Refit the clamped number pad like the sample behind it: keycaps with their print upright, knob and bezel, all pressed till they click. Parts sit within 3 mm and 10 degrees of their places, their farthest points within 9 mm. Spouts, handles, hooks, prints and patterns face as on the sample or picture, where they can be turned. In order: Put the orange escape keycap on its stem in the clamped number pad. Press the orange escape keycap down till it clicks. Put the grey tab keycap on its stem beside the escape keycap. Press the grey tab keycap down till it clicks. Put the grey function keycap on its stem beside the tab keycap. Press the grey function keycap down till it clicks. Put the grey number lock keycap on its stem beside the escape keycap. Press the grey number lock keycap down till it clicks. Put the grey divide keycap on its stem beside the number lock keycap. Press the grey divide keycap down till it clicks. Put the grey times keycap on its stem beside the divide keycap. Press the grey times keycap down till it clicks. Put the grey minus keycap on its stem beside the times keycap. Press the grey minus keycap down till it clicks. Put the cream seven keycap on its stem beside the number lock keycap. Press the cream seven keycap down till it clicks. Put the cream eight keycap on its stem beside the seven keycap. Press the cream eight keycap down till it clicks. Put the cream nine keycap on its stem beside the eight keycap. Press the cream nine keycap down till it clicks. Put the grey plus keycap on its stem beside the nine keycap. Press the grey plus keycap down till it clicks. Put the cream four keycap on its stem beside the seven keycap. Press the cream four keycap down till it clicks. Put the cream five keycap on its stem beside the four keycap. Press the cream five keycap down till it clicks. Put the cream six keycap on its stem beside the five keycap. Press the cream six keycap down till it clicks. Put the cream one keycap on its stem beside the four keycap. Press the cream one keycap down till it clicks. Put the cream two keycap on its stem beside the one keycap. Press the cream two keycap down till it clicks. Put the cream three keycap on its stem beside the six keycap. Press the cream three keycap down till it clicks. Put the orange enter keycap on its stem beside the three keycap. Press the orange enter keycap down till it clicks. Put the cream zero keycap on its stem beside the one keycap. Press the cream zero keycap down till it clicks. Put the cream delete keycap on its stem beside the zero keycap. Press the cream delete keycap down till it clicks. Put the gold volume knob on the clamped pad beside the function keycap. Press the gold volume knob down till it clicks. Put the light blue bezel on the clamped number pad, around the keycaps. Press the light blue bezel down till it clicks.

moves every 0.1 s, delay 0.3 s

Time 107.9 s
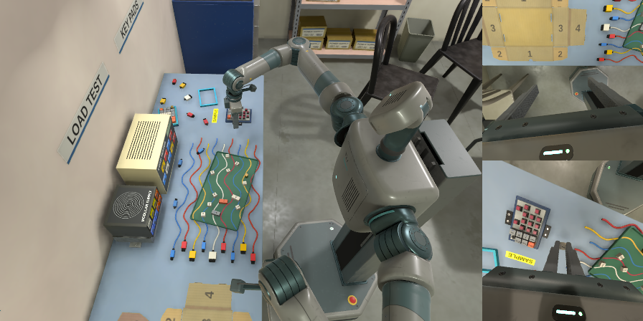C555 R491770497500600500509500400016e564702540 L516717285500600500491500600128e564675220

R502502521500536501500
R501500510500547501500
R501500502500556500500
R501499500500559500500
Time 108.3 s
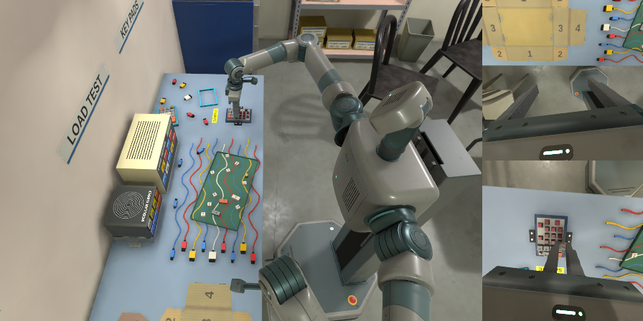C555 R491771512500600500476500403016e571700542 L516717285500600500491500600128e564675220

R501499499500561500500
R501499499500561500500
R501499499500561500500
R501499500500558500500
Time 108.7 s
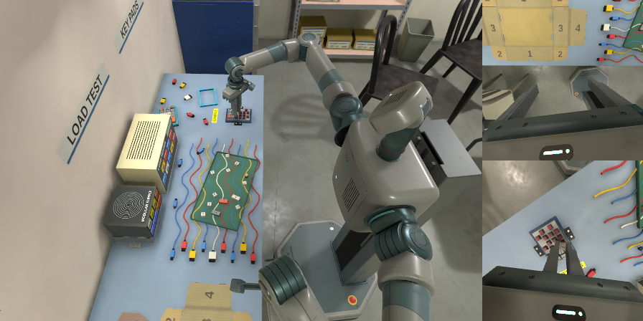C555 R491771512500600500427500431016e571700542 L516717285500600500491500600128e564675220

R501499500500541500500
R501499499500523500500
hold
hold
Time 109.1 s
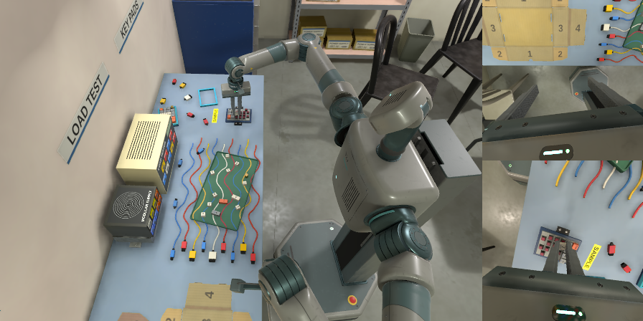C555 R491771512500600500400500499016e572700542 L516717285500600500491500600128e564675220

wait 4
R501498499
R501498498
hold
hold
hold
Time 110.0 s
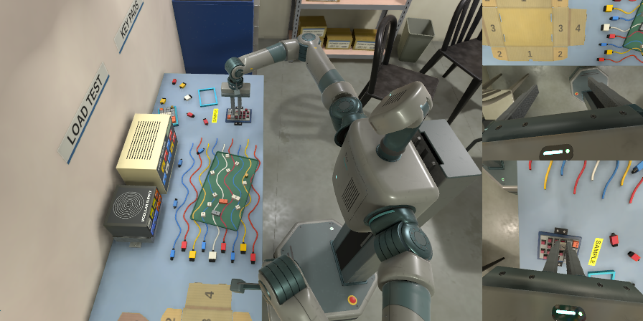C555 R491771512500600500400500506016e571700542 L516717285500600500491500600128e564675220

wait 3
R501505500
R501510499500499500500
R501512499
R501510499500499500510
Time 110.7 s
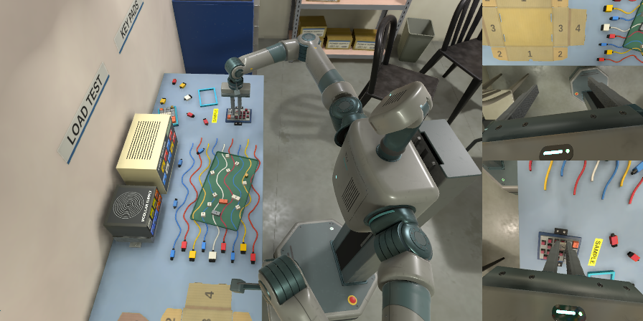C555 R491771512500600500400500506016e571700542 L516717285500600500491500600128e564675220

R501506500500500500504
hold
hold
hold
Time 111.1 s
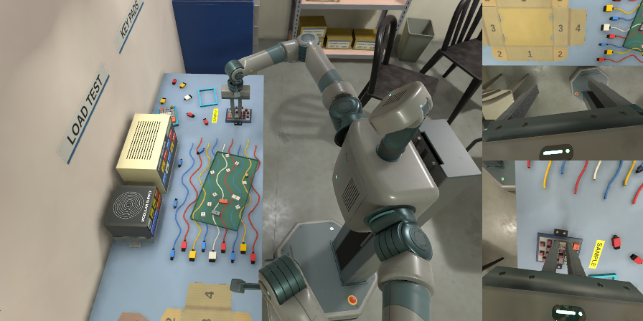C555 R491774512500600500400500505026e571700542 L516717285500600500491500600128e564675220

hold
R501498500
R501496500500500500480
R501495500
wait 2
R501500500
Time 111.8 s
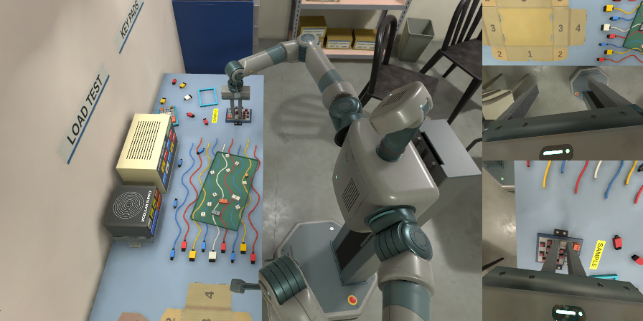C555 R491775512500600500400500505020e571700542 L516717285500600500491500600128e564675220

R501507500
R501514500
R501519499
R500524499
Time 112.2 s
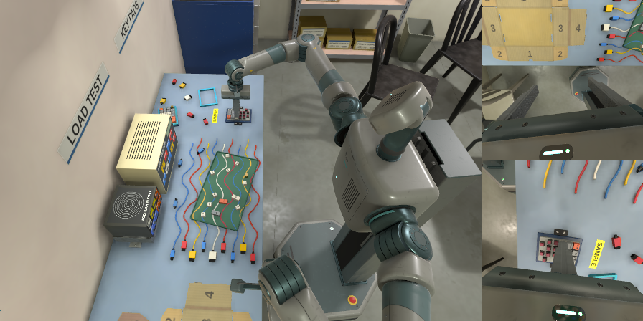C555 R491774512500600500400500505000e571700542 L516717285500600500491500600128e564675220

R501526500
hold
R501526500
hold
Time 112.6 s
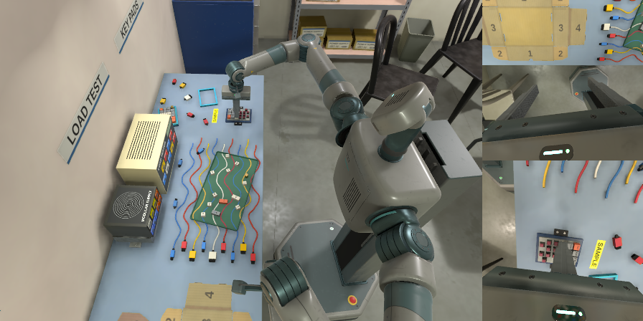C555 R491775512499600501400499506000e571700542 L517717284500600500491500600128e564675220

hold
hold
R501512500
R501499498
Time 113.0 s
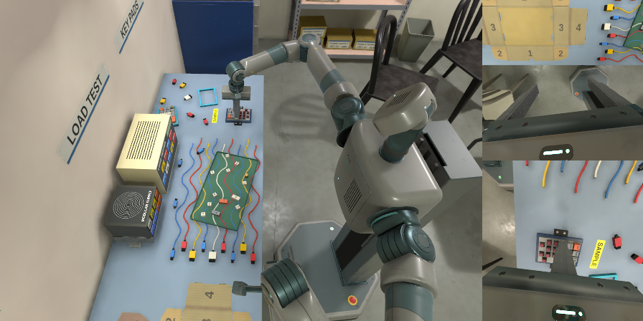C555 R491775512499600501400498506000e571701542 L517717284500600500491500600128e564675220

R500489493499499499500
R500481483500497500522
R501481464500495500500
R503486446500494500500
R502494434500493500500
